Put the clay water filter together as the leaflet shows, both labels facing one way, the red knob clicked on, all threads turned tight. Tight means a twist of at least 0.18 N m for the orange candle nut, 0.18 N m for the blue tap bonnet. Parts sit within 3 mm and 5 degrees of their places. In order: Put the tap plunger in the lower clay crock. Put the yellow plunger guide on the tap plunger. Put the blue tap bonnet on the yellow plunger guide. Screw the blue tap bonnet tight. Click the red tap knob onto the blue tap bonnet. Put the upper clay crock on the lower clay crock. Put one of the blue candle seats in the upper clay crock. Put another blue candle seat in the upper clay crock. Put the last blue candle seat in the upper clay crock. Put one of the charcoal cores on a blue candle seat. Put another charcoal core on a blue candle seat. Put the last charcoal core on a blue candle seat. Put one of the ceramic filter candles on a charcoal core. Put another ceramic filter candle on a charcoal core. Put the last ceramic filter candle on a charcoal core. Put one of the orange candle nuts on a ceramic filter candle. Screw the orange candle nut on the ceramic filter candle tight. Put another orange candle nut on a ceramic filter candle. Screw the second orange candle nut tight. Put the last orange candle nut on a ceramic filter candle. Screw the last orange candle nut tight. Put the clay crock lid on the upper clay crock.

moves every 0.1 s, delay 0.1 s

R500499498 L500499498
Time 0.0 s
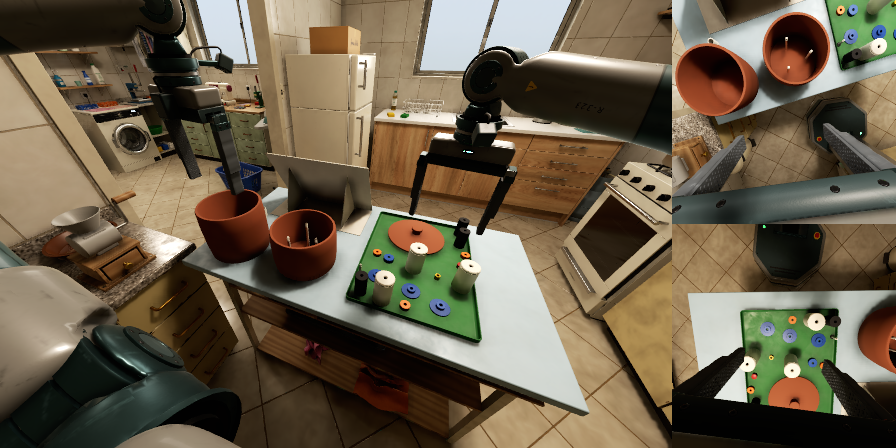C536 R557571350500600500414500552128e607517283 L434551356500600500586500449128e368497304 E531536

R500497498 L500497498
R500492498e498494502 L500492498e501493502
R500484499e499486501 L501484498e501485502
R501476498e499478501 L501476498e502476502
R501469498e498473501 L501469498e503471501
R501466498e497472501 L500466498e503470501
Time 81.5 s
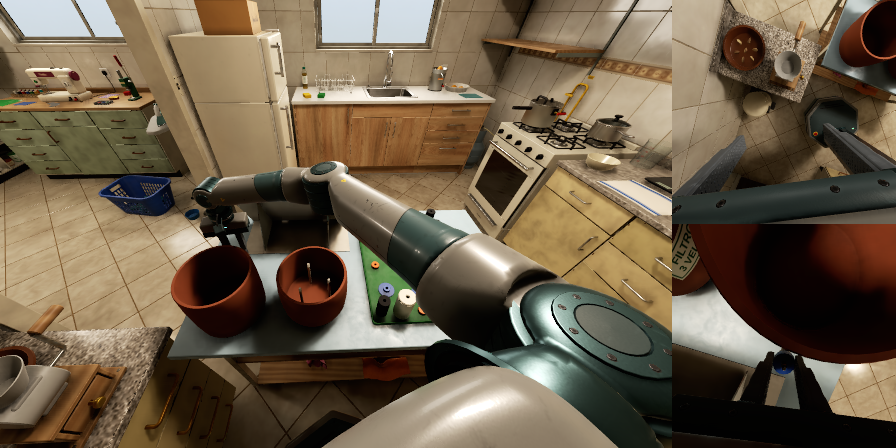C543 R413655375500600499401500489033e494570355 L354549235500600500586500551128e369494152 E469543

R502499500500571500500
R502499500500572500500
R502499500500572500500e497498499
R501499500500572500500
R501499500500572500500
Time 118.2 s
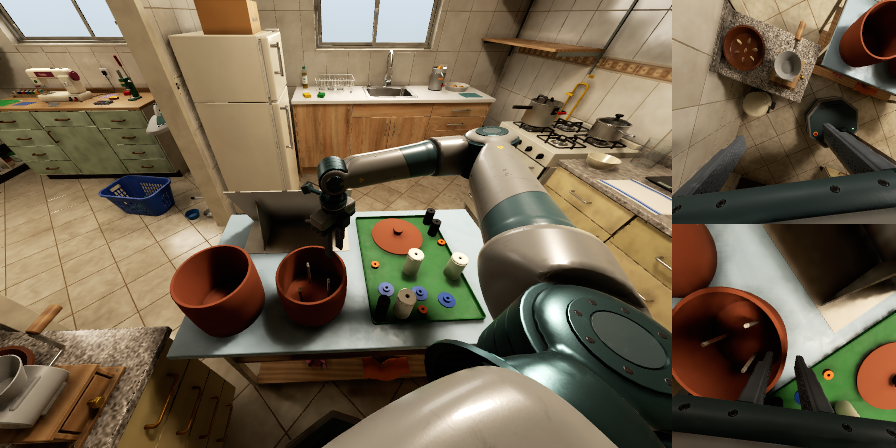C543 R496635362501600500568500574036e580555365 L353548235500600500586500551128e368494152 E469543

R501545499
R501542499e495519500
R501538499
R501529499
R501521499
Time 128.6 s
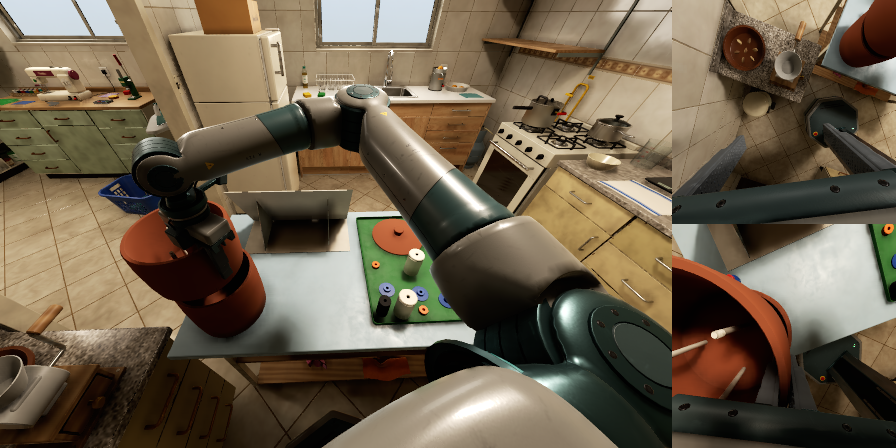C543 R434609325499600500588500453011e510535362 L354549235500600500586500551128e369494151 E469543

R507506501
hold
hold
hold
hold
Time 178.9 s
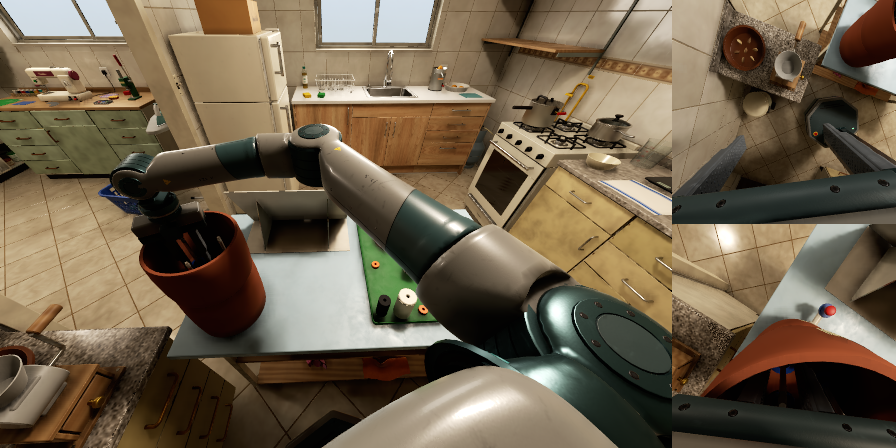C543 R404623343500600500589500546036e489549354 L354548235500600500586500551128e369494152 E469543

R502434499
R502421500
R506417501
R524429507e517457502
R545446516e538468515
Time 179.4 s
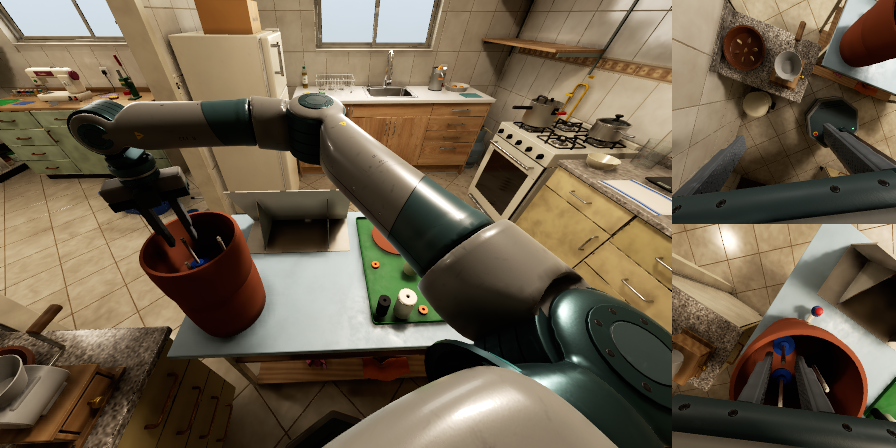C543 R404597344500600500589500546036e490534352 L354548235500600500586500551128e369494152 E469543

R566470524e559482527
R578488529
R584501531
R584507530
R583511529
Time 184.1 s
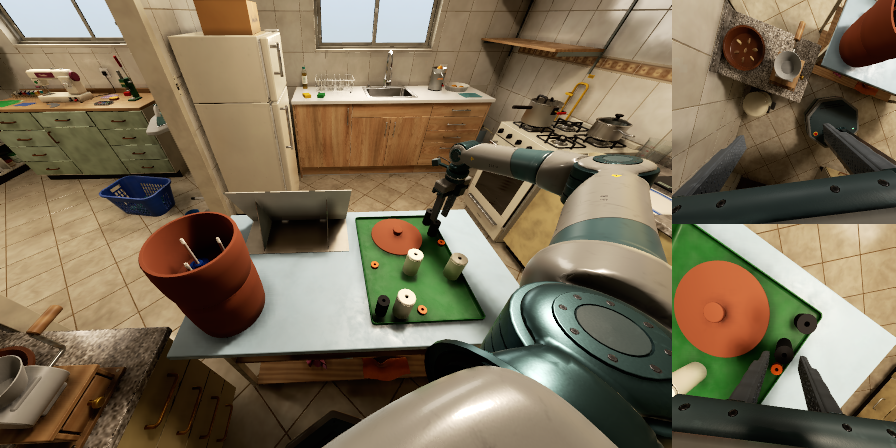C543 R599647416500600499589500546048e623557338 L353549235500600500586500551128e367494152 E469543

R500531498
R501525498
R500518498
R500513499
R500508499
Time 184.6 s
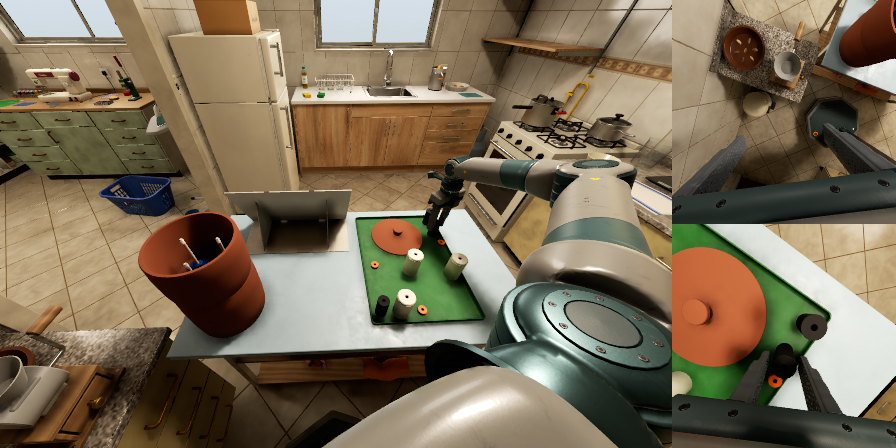C543 R599660416500600499589500546048e620561340 L353548235500600500586500551128e367494152 E469543

hold
hold
hold
hold
R500498499501500500460
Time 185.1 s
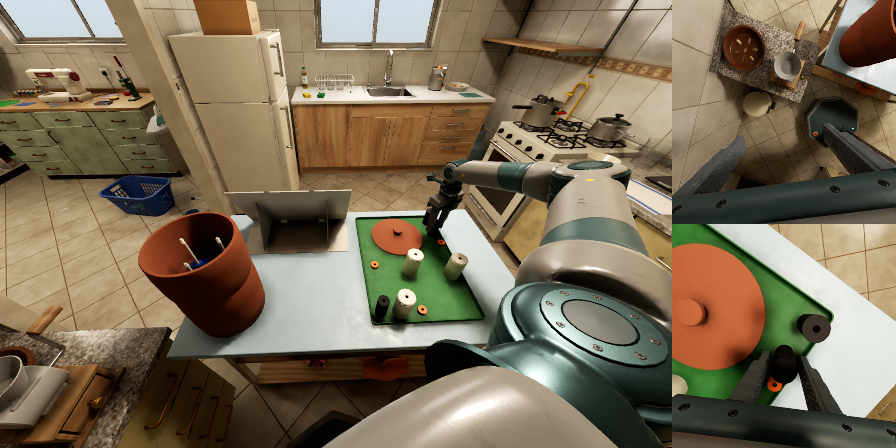C543 R599662416500600499589500546048e620561340 L353549235500600500586500551128e367494152 E469543

R500499499501500500460
R500499499500500500465
hold
hold
hold
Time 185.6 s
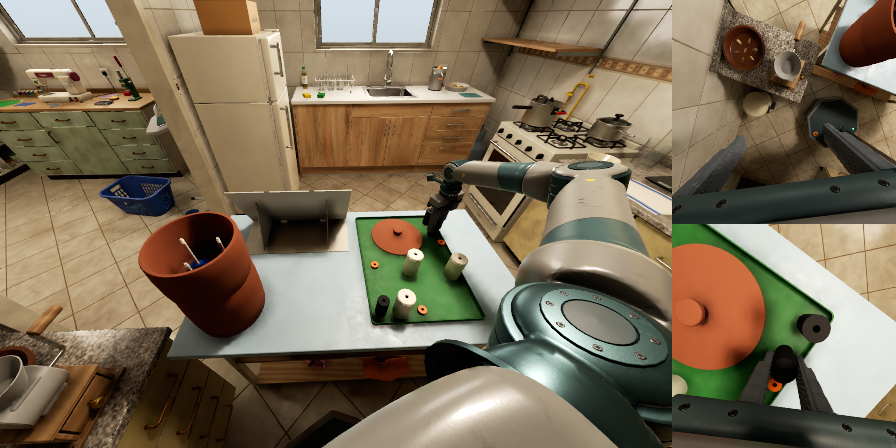C543 R599662416500600499589500546035e620561340 L353549235500600500586500551128e367494152 E469543

R500494499
R500485499
R500469499
R500452499
R498436497
R494424496
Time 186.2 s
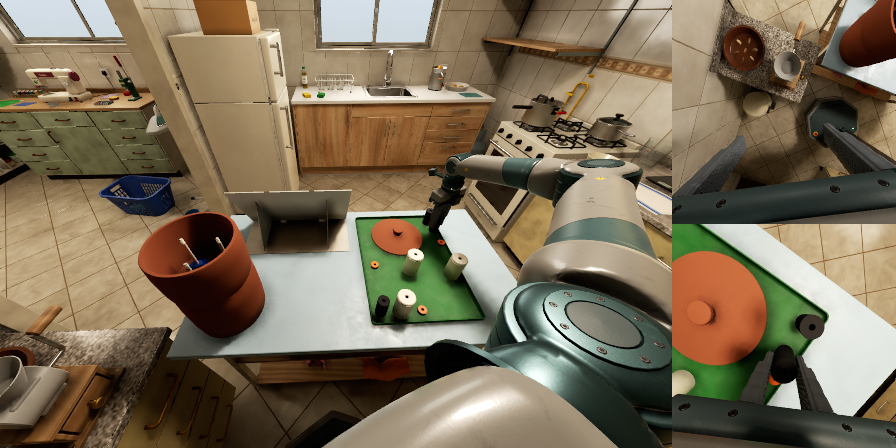C543 R599654416500600500589500546035e622559339 L353548235500600500586500551128e367494152 E469543

R482425489
R463435480500501500500
R445449471e503488497 Le500499502
R432460465
R427466462499501500500
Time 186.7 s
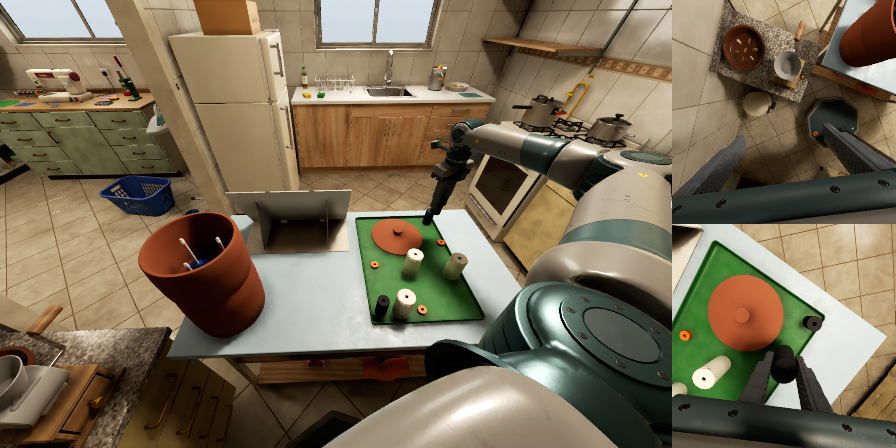C543 R589627411500600501589499546035e626553334 L353548235500600500586500551128e367494152 E469543

R425469461
R425470461499502501500
R424470461
R425471460e473491525
R424471460499501500500e467486529
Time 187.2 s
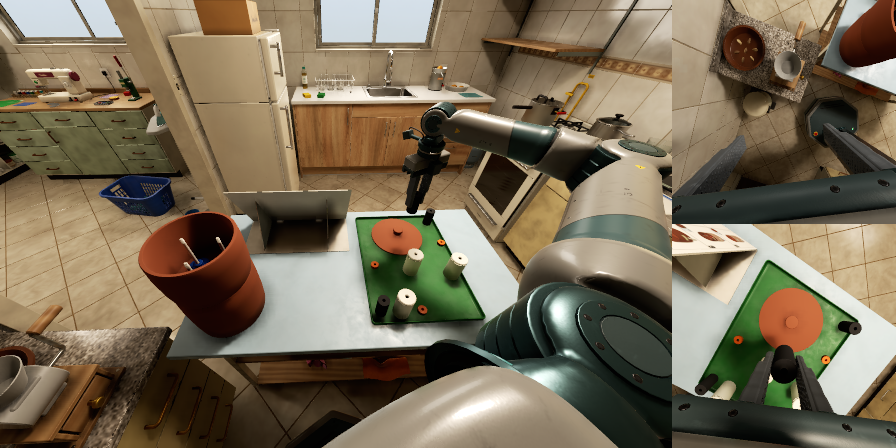C543 R559613397500600501590499544035e622550339 L353548235500600500586500551128e368494152 E469543

R424471461499502500500
R424471461
R424470461499502501500
R425470460
R426471460499502501500e440480532
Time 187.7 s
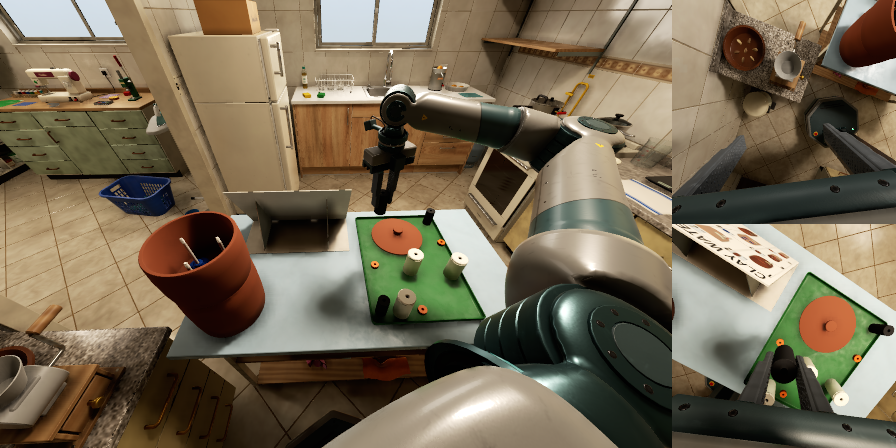C543 R528601381501600501591499542035e607544351 L353548235500600500586500551128e368494152 E469543

R426471461e435478530
R426471461499502500500e431475527
R426470462e428474523
R426470462499502501500e425473518
R427470461e424473513
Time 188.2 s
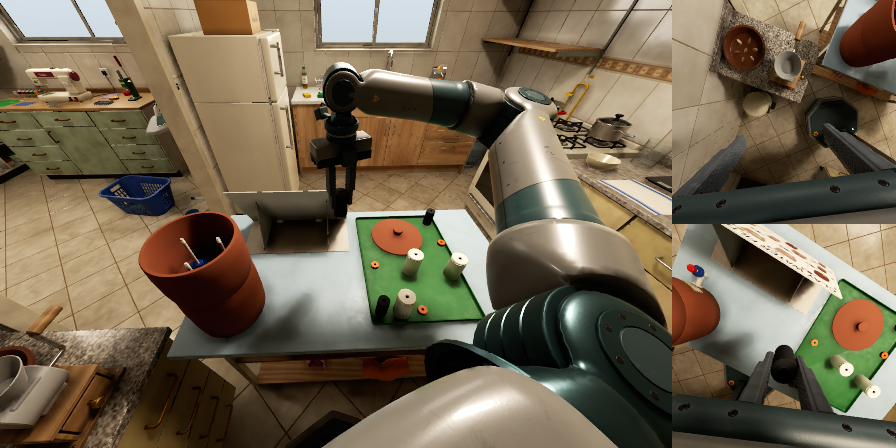C543 R497589366501600500592499539035e581535363 L353549235500600500586500551128e368494152 E469543

R427471461500502501500e422474508
R427471461e420472502
R426473461
R426476461500501501500
R425480461500501501500
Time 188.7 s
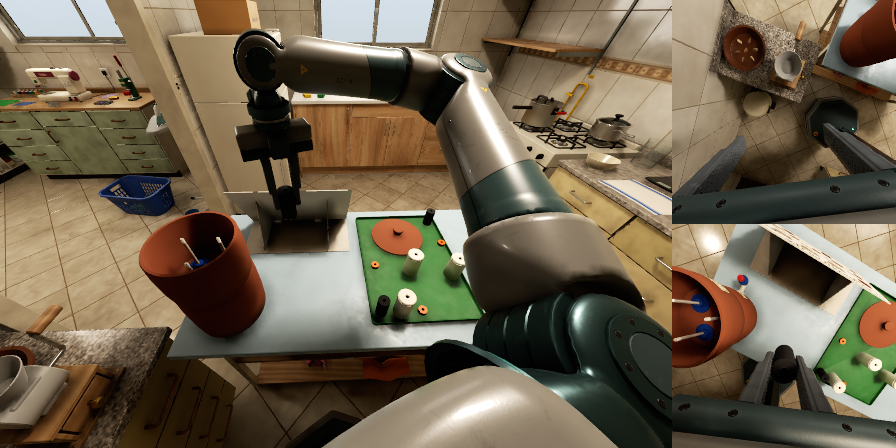C543 R466578350501600500593499537035e548523367 L353549235500600500586500551128e368494152 E469543

R424484461500502501500
R424488461
R424491460
R428499462500501501500
R435511466
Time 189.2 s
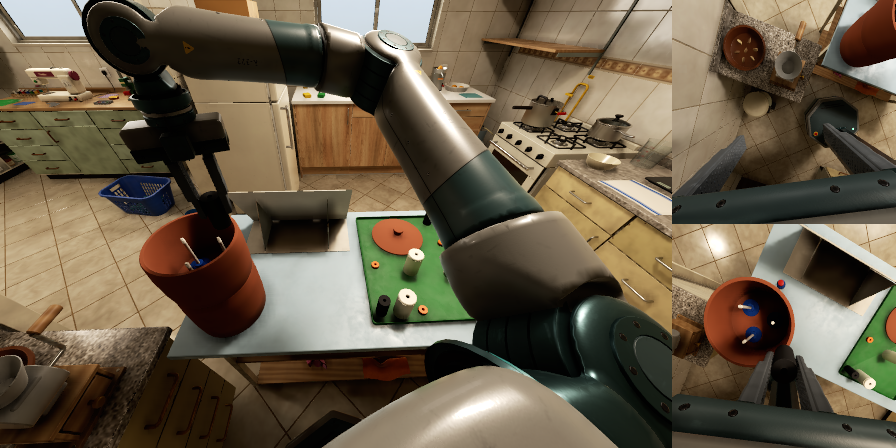C543 R434571335501600500594499535035e514516359 L353549235500600500586500551128e369494152 E469543

R452523475
R472529485
R489525494
R499516499
hold
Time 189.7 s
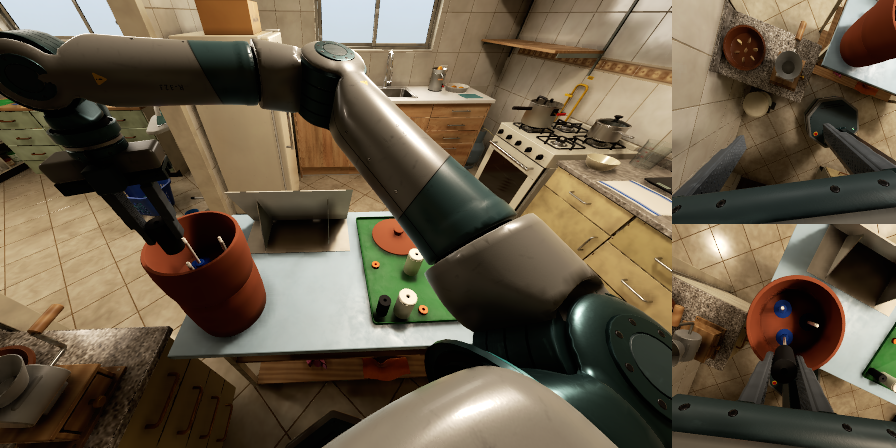C543 R415579325501600500594499535035e496520352 L354549235500600500586500551128e369494152 E469543

hold
hold
hold
hold
hold
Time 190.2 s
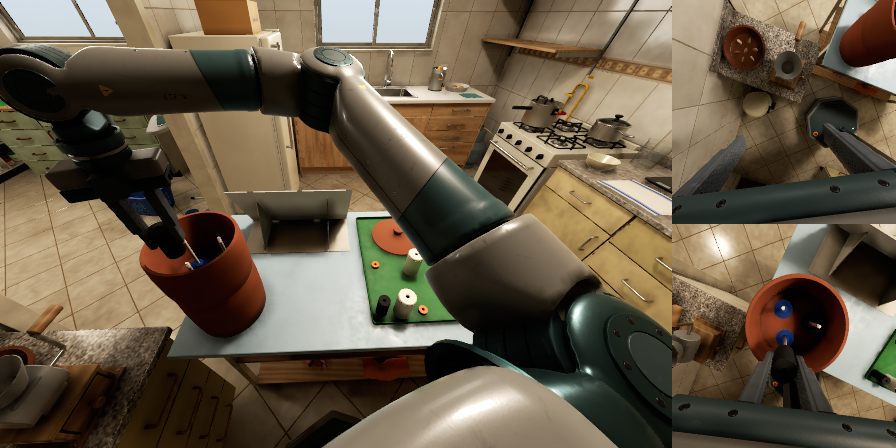C543 R415581325500600500594500535035e495521352 L354549235500600500586500551128e369494152 E469543

R503499500
R505499501
hold
hold
hold
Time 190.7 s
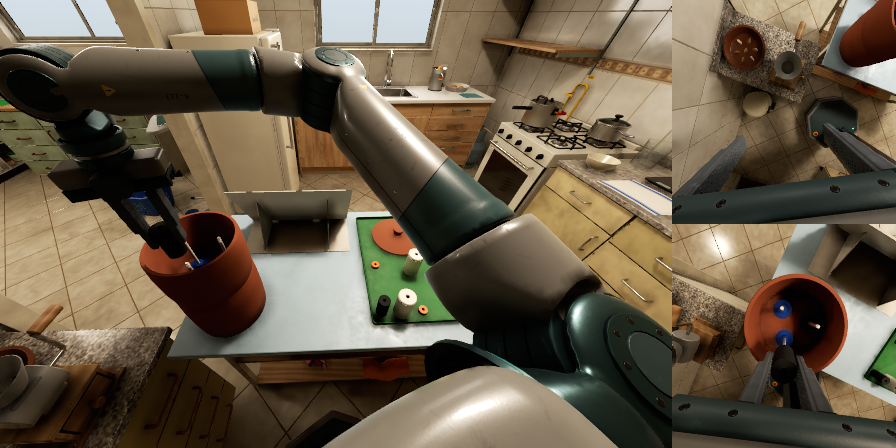C543 R415581325500600500594500535035e496521353 L354548235500600500586500551128e369494152 E469543

hold
R502508499
R502516499
R502522499
R502521500
R502514500
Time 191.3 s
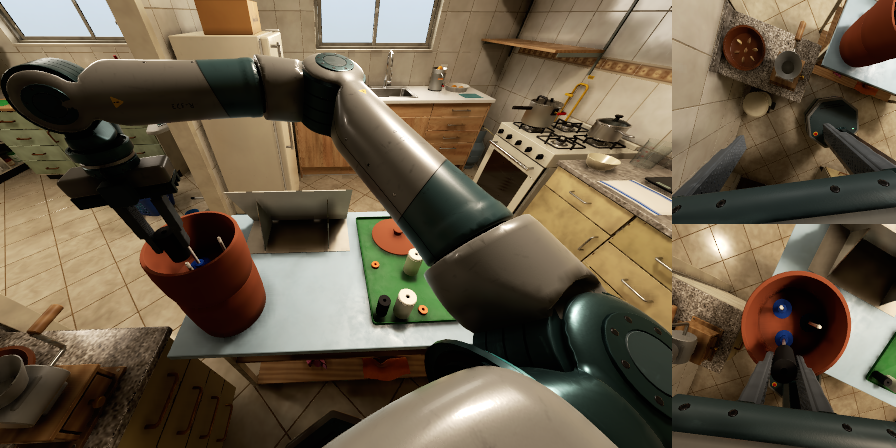C543 R416585325500600500594500535035e496523353 L354549235500600500586500551128e369494152 E469543

hold
R502501499
hold
hold
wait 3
R501499499
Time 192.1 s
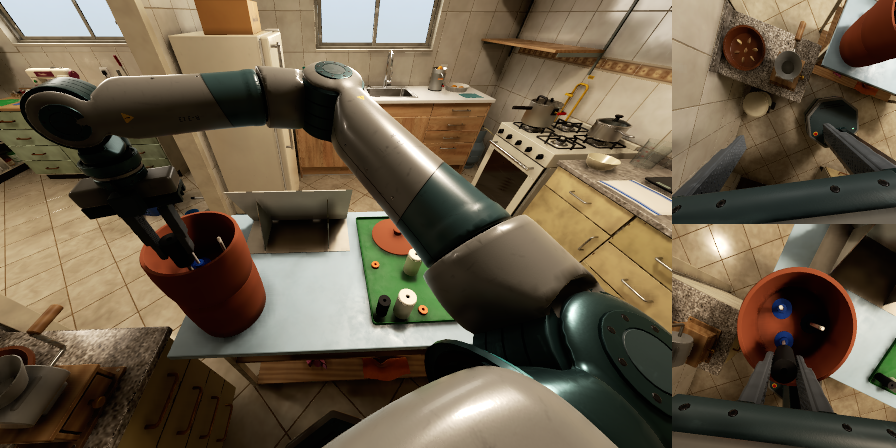C543 R416589325500600500594500535035e496526354 L354549235500600500586500551128e369494152 E469543

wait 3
R502500499
R502502499
R502504499
R502505499
R501506499
hold
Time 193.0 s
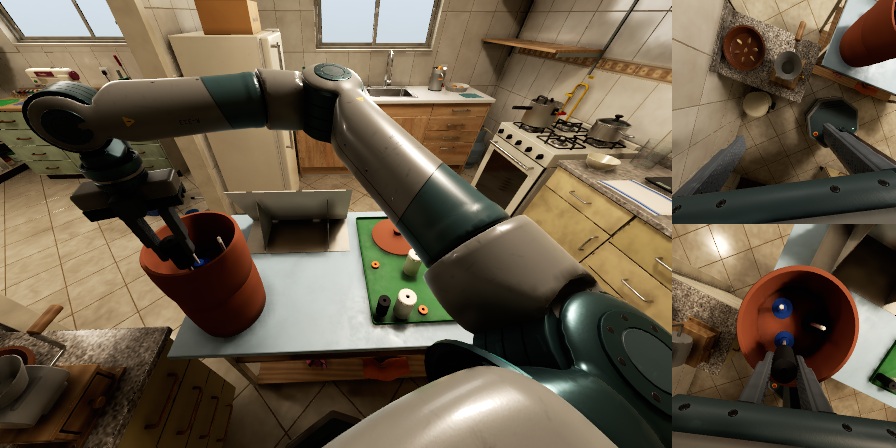C543 R415591325500600500594500535035e496526354 L354549235500600500586500551128e369494152 E469543

hold
hold
hold
R502510500
R502521500
R502535500
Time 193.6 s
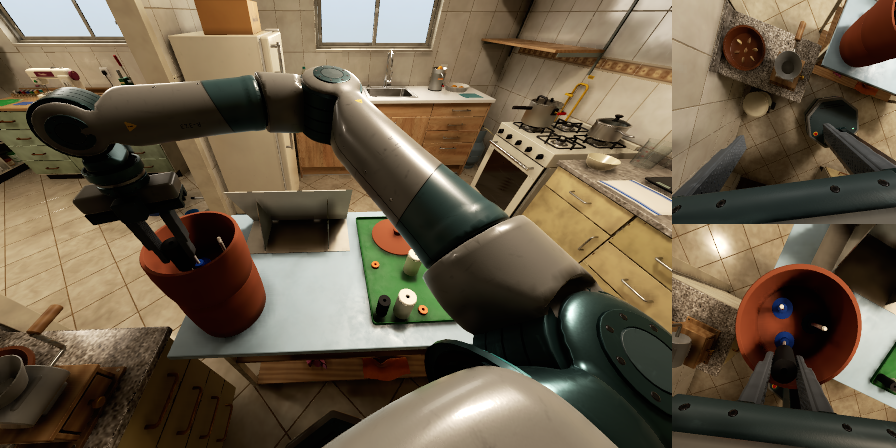C543 R415592325500600500594500535035e495527354 L354549235500600500586500551128e369494152 E469543

R502543500
R502543500
R502539499
R502528499
R502519499
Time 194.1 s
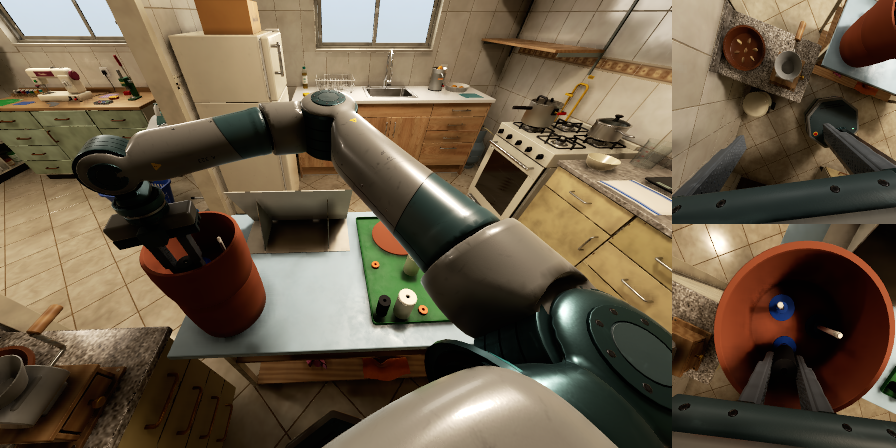C543 R416609325500600500594500535035e495537356 L354549235500600500586500551128e369494152 E469543

R502510499
hold
hold
hold
hold
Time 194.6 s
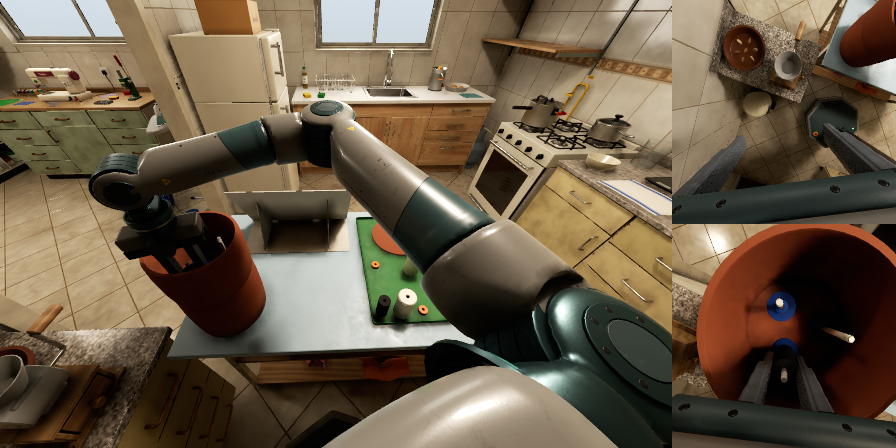C543 R416614325500600500594500535035e495540356 L354549235500600500586500551128e369494152 E469543

R501499500500501500513
hold
hold
hold
R502492499
R502481499
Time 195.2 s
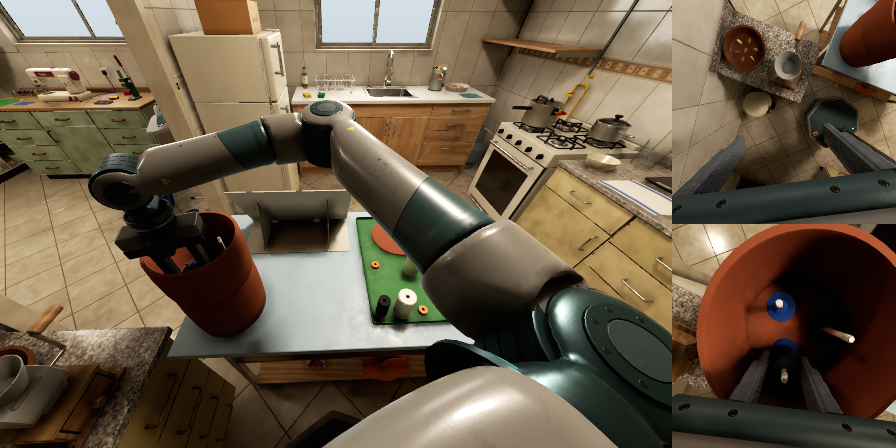C543 R415614325500600500594500534048e494540356 L354549235500600500586500551128e369494152 E469543

R502462499
R502444500
R507431503
R517428509
R534441518
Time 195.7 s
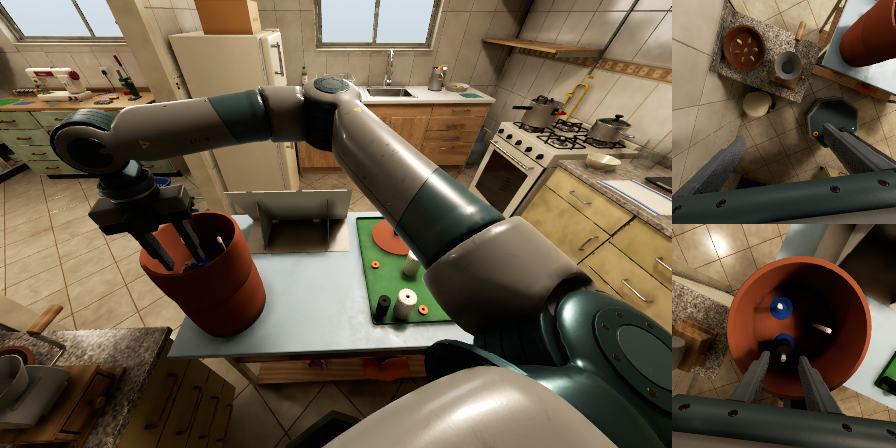C543 R416595325500600500594500534048e496531355 L354549235500600500586500551128e369494152 E469543

R553465530e551480518
R567487538500499500500
R574500543
R576506543
R576510543
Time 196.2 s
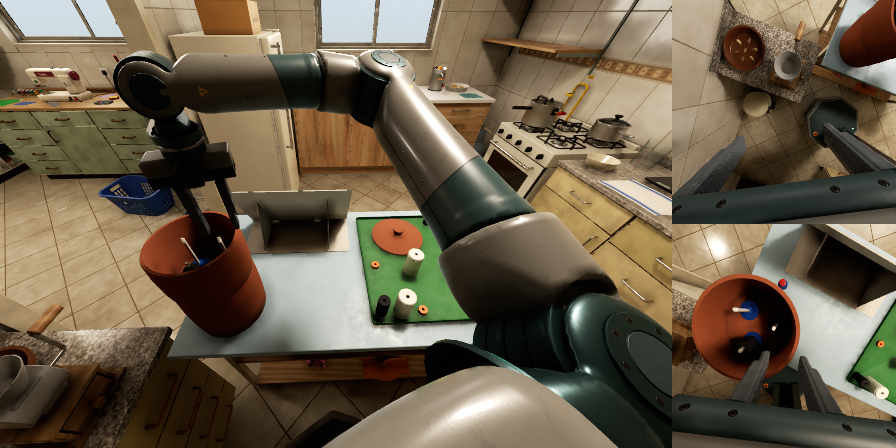C543 R439584339499600500594501535048e517523362 L354548235500600500586500551128e369494152 E469543

R575514542
R574517542
R574520542
R574523542e575521500
R573525542e575520495
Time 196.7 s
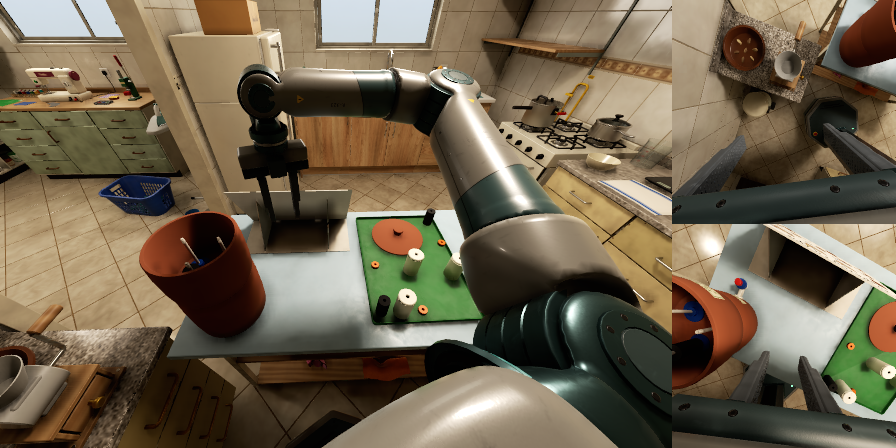C543 R469591356500600500594501535048e550530368 L353549235500600500586500551128e368494152 E469543

R572525541
R572526541
R572525541
R572526541
R572526541
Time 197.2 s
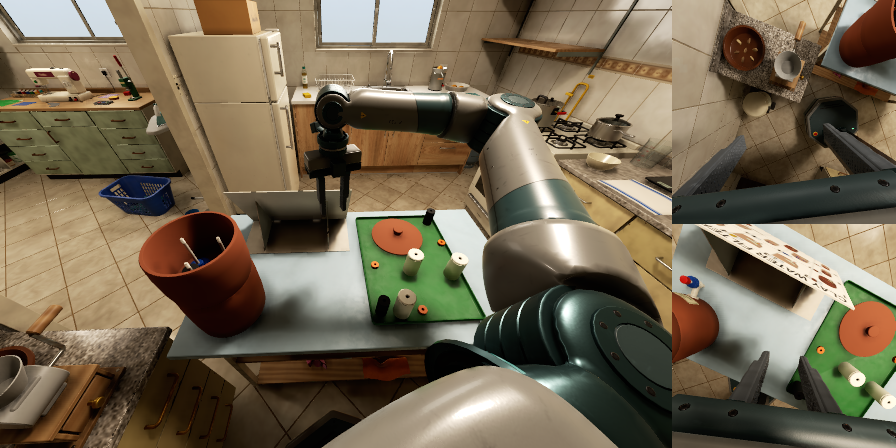C543 R498601374500600499594501535048e580539364 L353548235500600500586500551128e368494152 E469543

R572526541e552515477
R572526541
R572525541
R572525541
R572526541
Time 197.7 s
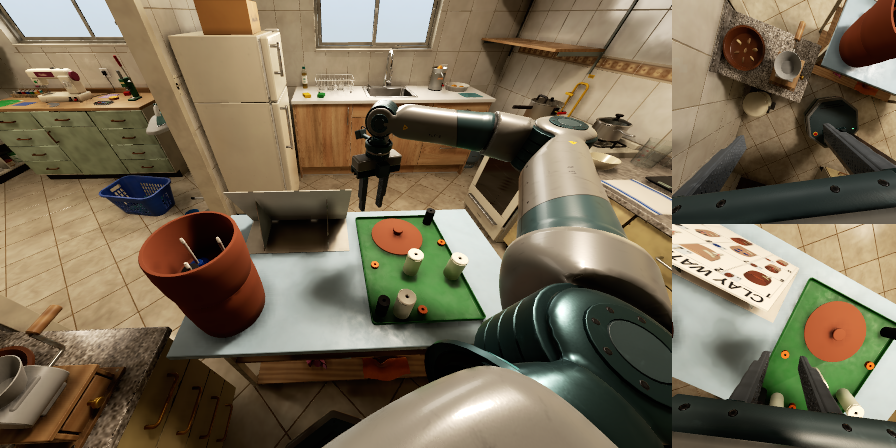C543 R528612391500600499594501535048e602546354 L353548235500600500586500551128e368494152 E469543

R572526541
R571526541
R571525541e517507486
R571525541e513505491
R571525541e507504495
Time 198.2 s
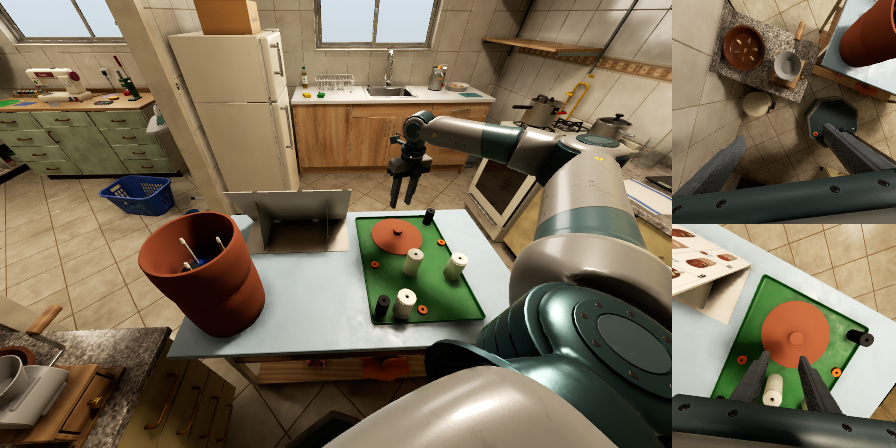C543 R557624408500600499594501535048e614552346 L353548235500600500586500551128e368494152 E469543

R571525542
R571525542
R569526541
R565527539
R554528532
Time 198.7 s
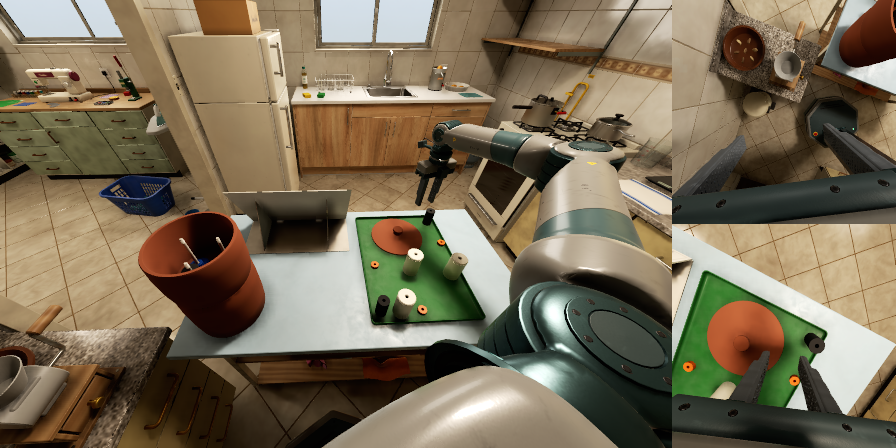C543 R587635426499600499594501535048e614554346 L353548235500600500586500551128e368494152 E469543

R537528522
R521523512
R508514506
hold
R499500500
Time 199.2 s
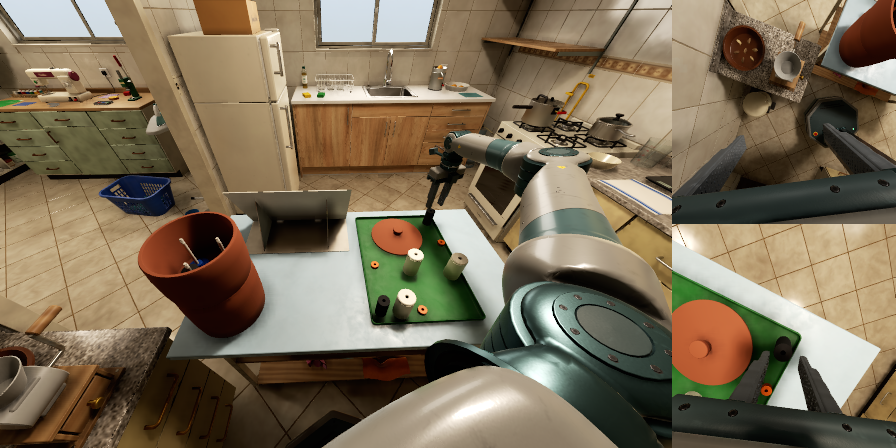C543 R600645433500600499594501535048e608559350 L353548235500600500586500551128e368494152 E469543

hold
hold
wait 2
R499498499
R497498498
hold
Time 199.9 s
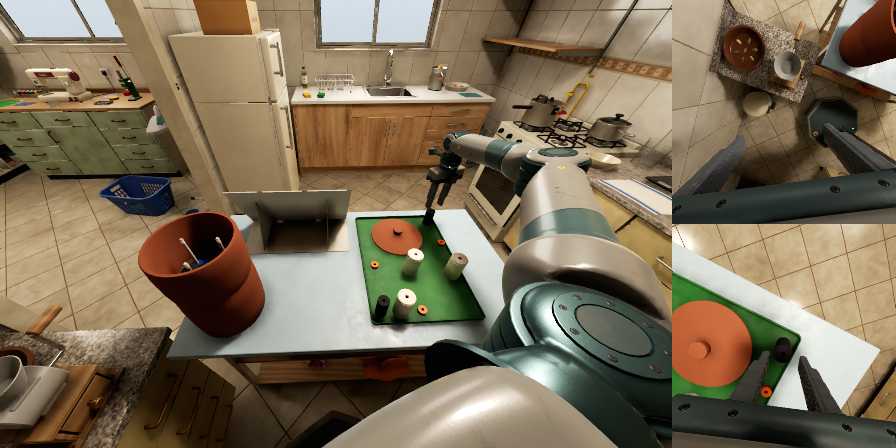C543 R600645433500600500594500535048e608559350 L353548235500600500586500551128e368494152 E469543

hold
hold
R500508499
R500519499
R500530499
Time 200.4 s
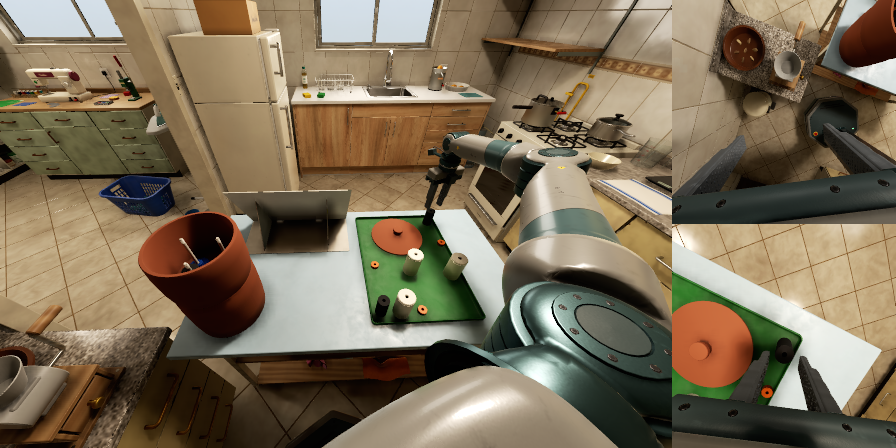C543 R599646433500600500594500535048e608560350 L353548235500600500586500551128e368494152 E469543

R500534499
R500531499
R500525499
R500518499
R500513498
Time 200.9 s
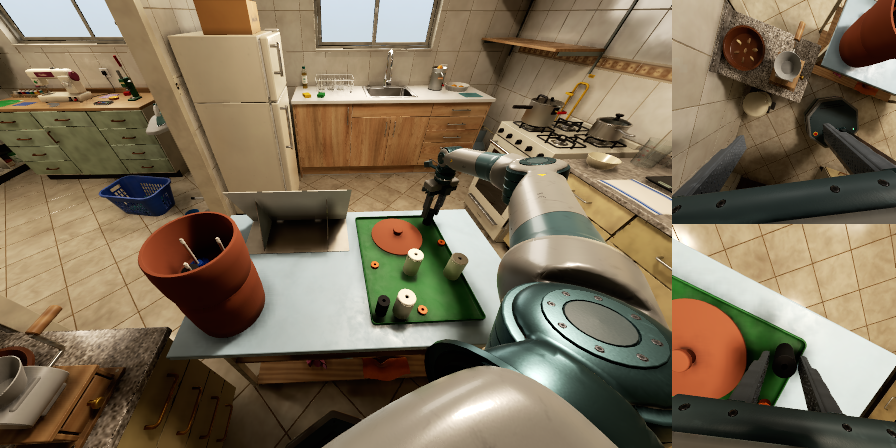C543 R599659433500600499594500535048e604565352 L353548235500600500586500551128e368494152 E469543

R500507499
hold
R500500499
hold
hold
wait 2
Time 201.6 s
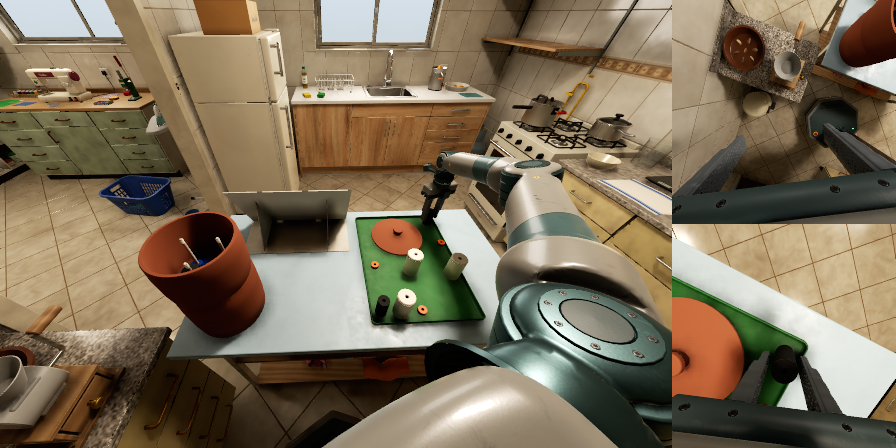C543 R599662433500600500594500535048e603567353 L353548235500600500586500551128e368494152 E469543

R500498499500500500460
R500498499500500500460
R500498499500500500460
R500499499500500500490
R500499499501500500490
R500499499501500500490
R500497498
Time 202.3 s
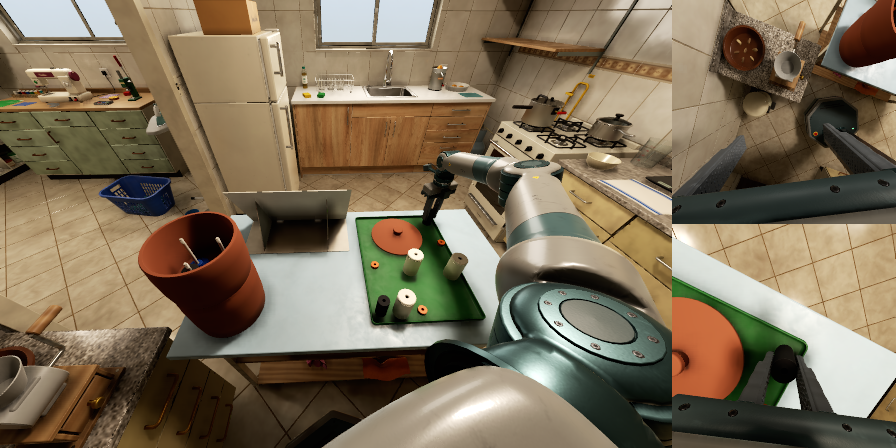C543 R599662433500600500594500535035e603567353 L353548235500600500586500551128e368494152 E469543

R500489498
R499478498
R495460497e509478498
R489446493499499500500e513474494
R473438486e517472490
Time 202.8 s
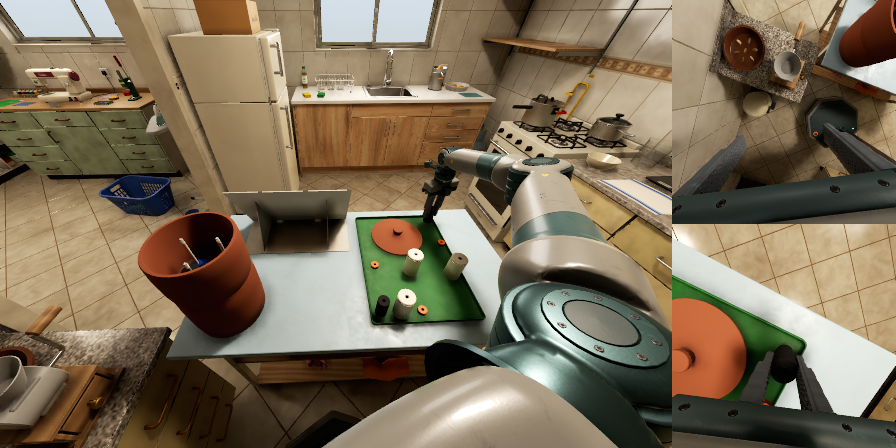C543 R599657433500600501594500535035e606564351 L353548235500600500586500551128e368494152 E469543

R457437478499498500500e518474488
R443440472500497500500
R437443469499497501500
R435445468499497501500
R434445468499496501500
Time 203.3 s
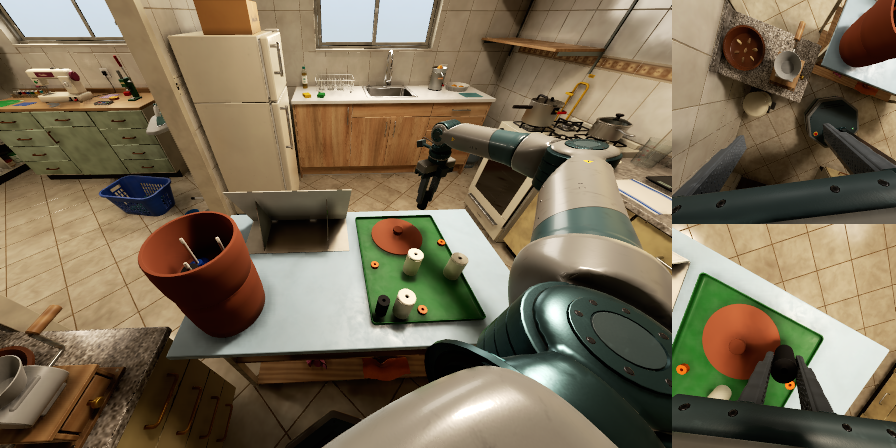C543 R582632425501600501593499538035e613553347 L353548235500600500586500551128e368494152 E469543

R434446468499496500500
R434446468499496500500
R434446468499496500500
R433446468499496501500e476480516
R433446467499495501500e470477519
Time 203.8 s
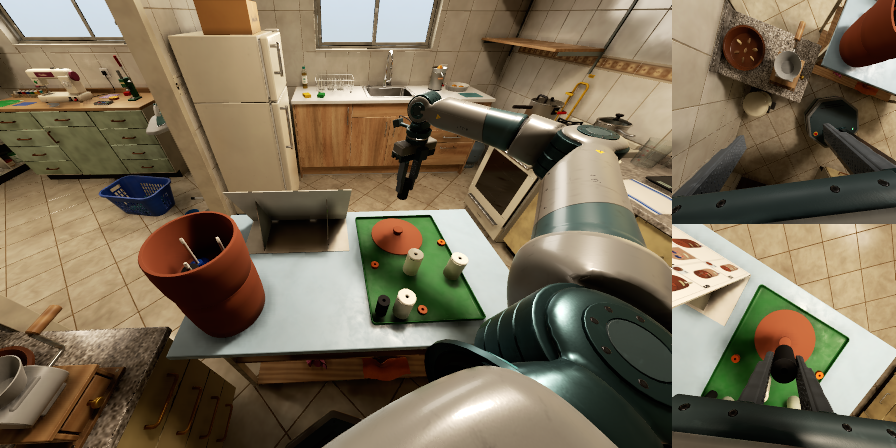C543 R555610413500600501591499542035e611547349 L353548235500600500586500551128e368494152 E469543

R432447467499495500500
R430452466499495500500
R428457465499495500500
R426465464499495500500
R423472462499495501500e447478521
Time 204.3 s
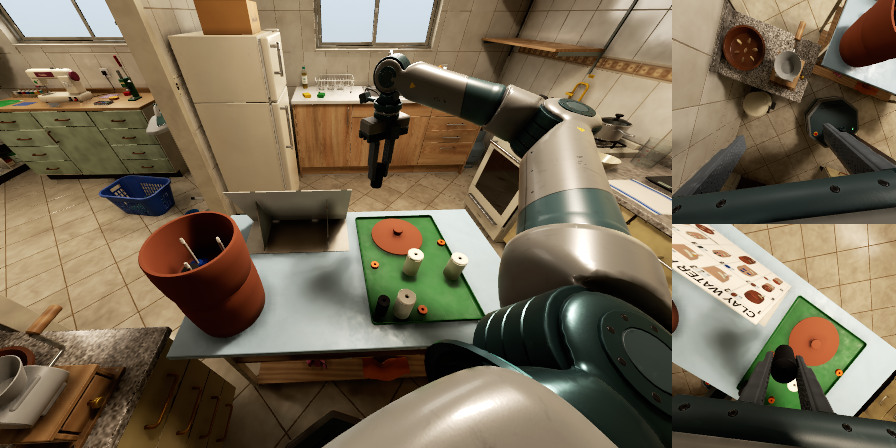C543 R527589400500600501588499548035e598538356 L353548235500600500586500551128e368494152 E469543

R422479462499495501500
R421483461500496501500
R421486461500496501500
R420487461500495500500
R420487461500495500500e429482509
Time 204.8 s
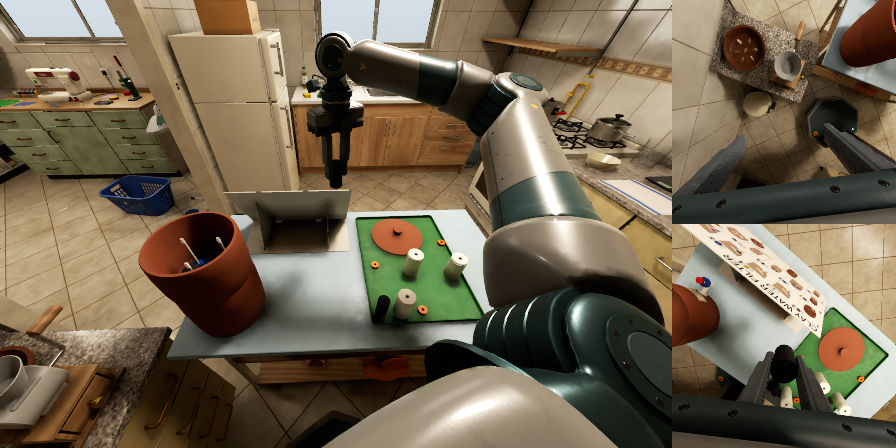C543 R494580385500600500584500554035e575530364 L353548235500600500586500551128e368494152 E469543

R421487461500495500500
R421487462500496501500
R421487461500496501500
R421488462500496501500
R421489462500496501500
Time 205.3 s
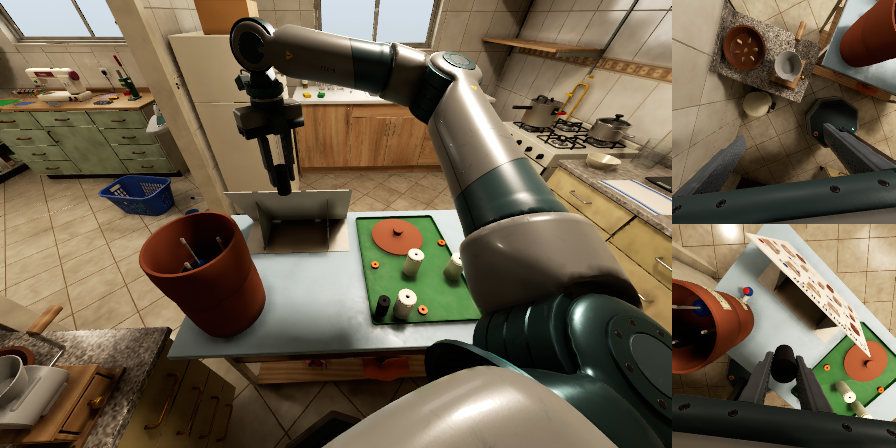C543 R461575369501600500580499559035e544523366 L353549235500600500586500551128e368494152 E469543

R421490462500496501500
R421491462500496501500
R421492461
R423495462501497501500
R429505465501497502500
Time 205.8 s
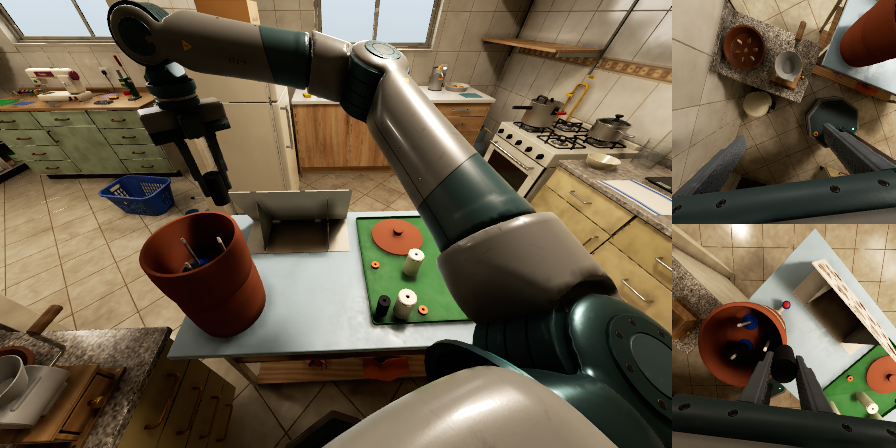C543 R427572354501600499577500564035e510519359 L353549235500600500586500551128e369494152 E469543

R440517470
R460527480
R480529491500499501500
R494521498
R501511500
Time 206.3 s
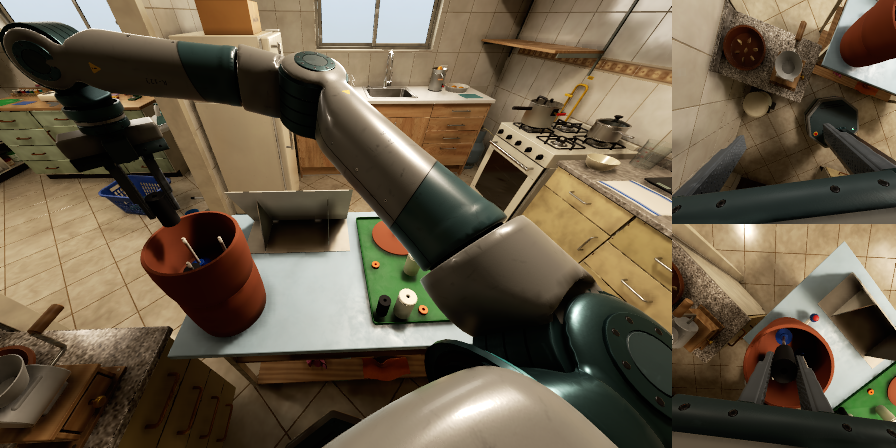C543 R404578343501600500575500566035e489523349 L354549235500600500586500551128e370494152 E469543

hold
hold
hold
hold
hold
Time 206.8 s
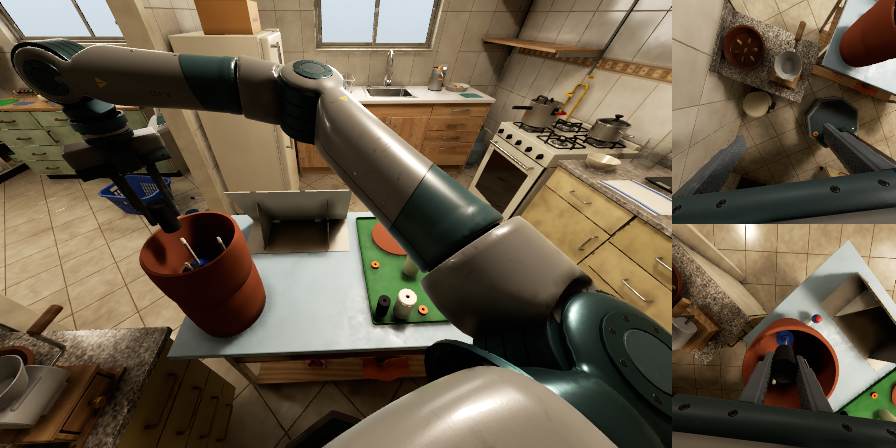C543 R403581343500600500575500566035e488525349 L354549235500600500586500551128e369494152 E469543

R503499501
R504499501
R505499501
hold
hold
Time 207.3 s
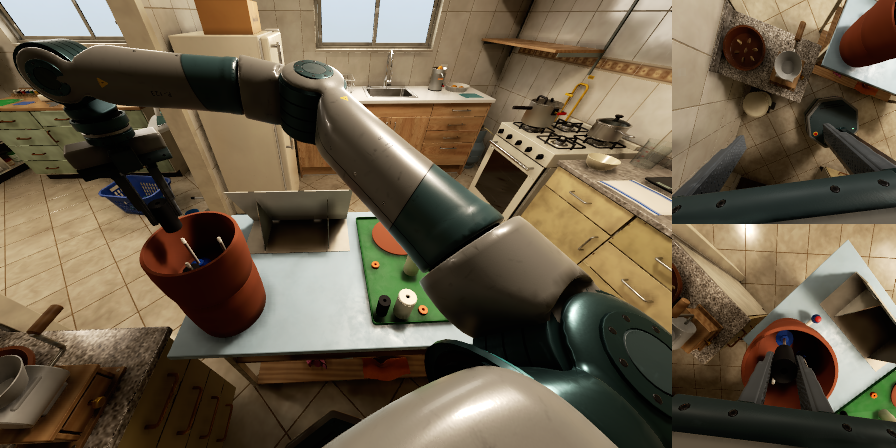C543 R404581343500600500575500566035e489525349 L354549235500600500586500551128e369494152 E469543

hold
R502508500
R502516500
R502522500
R502521499
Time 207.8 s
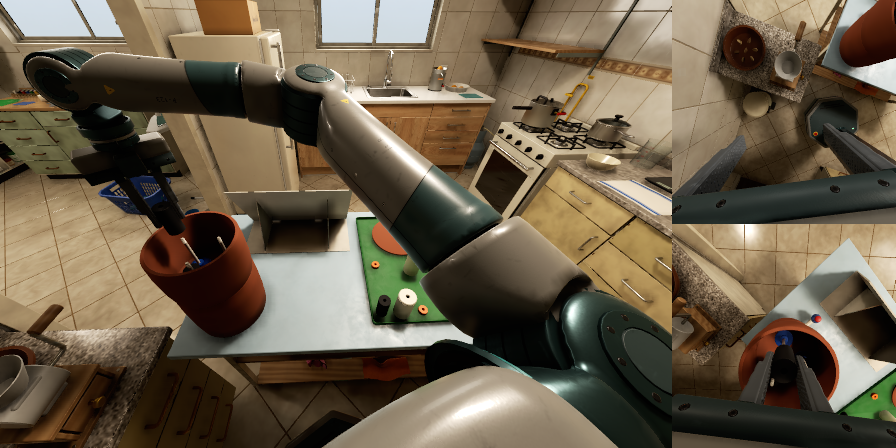C543 R404585344500600500575500566035e489526350 L354549235500600500586500551128e369494152 E469543

R502514499
hold
hold
hold
hold
hold
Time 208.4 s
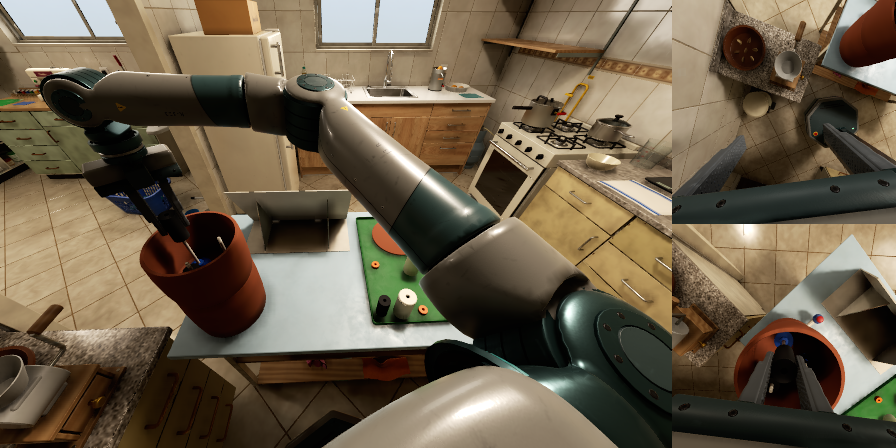C543 R404589343500600500575500566035e489529351 L354549235500600500586500551128e369494152 E469543

hold
R501498499
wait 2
R501499499
R501500499
R501502499
R502504499
R502505499
R502506499
